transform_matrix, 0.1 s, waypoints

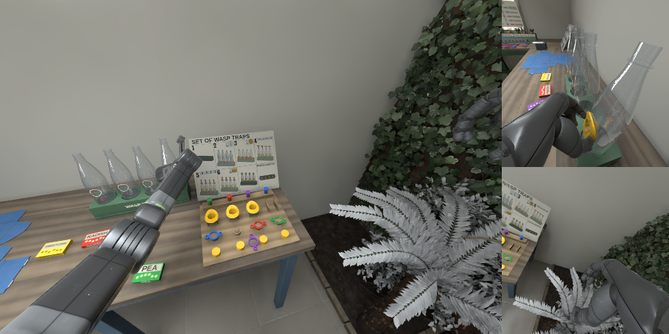R 373 -442 482, 0 0 -100, 100 -8 0, 52, tips 15 13 124, 24 80 125, 7 80 125, -10 40 66, -21 39 59. L 684 354 152, 59 18 -78, 30 -95 0, 22, tips 8 -22 123, 14 -73 125, 6 -44 67, -10 -42 59, -22 -40 54. Base. Head 0 36. Camera 73 -5 645, 81 0 -59, 0 -100 0
right matrix: 0.085 0.996 0.003 0.373 0.996 -0.085 0.002 -0.442 0.002 0.003 -1.000 0.482; gripper: 0.052; thumb: 0.015 0.013 0.124; index: 0.024 0.080 0.125; middle: 0.007 0.080 0.125; ring: -0.010 0.040 0.066; little: -0.021 0.039 0.059
left matrix: 0.747 0.299 0.594 0.684 0.237 -0.954 0.182 0.354 0.622 0.005 -0.783 0.152; gripper: 0.022; thumb: 0.008 -0.022 0.123; index: 0.014 -0.073 0.125; middle: 0.006 -0.044 0.067; ring: -0.010 -0.042 0.059; little: -0.022 -0.040 0.054
base: 0.000 0.000 0.000
head: 0.002 0.627

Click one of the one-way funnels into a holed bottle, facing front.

right matrix: 0.095 0.996 -0.002 0.376 0.995 -0.095 0.006 -0.441 0.005 -0.003 -1.000 0.482
left matrix: 0.731 0.288 0.619 0.690 0.225 -0.958 0.179 0.356 0.645 0.008 -0.764 0.151; gripper: 0.006; thumb: 0.015 -0.034 0.122; index: 0.016 -0.060 0.123; middle: 0.006 -0.044 0.066; ring: -0.010 -0.041 0.060; little: -0.021 -0.041 0.054
base: 0.000 -0.001 0.000
head: 0.004 0.629
